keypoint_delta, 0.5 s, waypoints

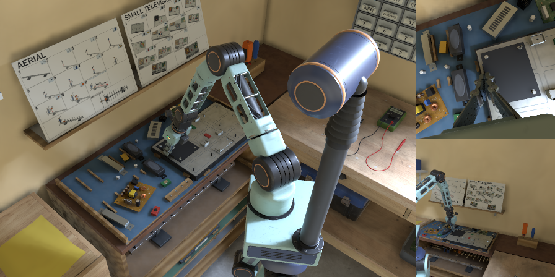R -152 1237 1268, -30 92 23, 65 2 76, 0. Base. Camera 1299, 1 68 74, 100 -1 0

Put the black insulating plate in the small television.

R501502501488499487508501509 B500500500
